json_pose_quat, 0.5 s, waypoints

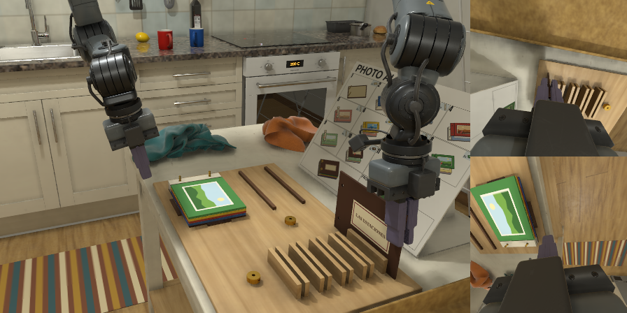R 308 -39 907, -6 20 -98, 33 -92 -21, 0. L 564 393 912, 13 5 -99, 34 -94 0, 8. Base. Camera 1111 114 1283, -92 4 -40, 4 100 1
{"right": {"position": [0.308, -0.039, 0.907], "rotation": [0.102, -0.980, -0.168, 0.015], "gripper": 0.000}, "left": {"position": [0.564, 0.393, 0.912], "rotation": [0.013, -0.983, -0.170, -0.067], "gripper": 0.008}, "base": [0.000, 0.000, 0.000]}

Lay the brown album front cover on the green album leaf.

{"left": {"position": [0.504, 0.371, 0.960], "rotation": [0.013, -0.983, -0.170, -0.068], "gripper": 0.000}}
